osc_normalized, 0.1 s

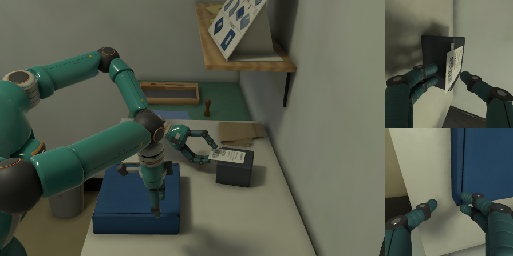R 523 -164 129, 7 21 -97, -6 98 21, 37, tips 0 -28 145, 12 27 147, -12 26 147. L 665 200 80, 91 -19 -37, 36 -8 93, 37, tips 0 28 145, 12 -26 147, -12 -26 147. Base. Camera 595 -1053 765, 1 90 -43, 100 1 4

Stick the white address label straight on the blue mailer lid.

[0.000, 0.000, 0.000, 0.000, 0.000, 0.000, 0.42, 0.000, 0.000, 0.000, 0.000, 0.000, 0.000, 0.000, 0.000, 0.000, 0.000, 0.000, 0.000, 0.000, 0.000, 0.000, 0.42, 0.000, 0.000, 0.000, 0.000, 0.000, 0.000, 0.000, 0.000, 0.000, 0.000, 0.000, 0.000]
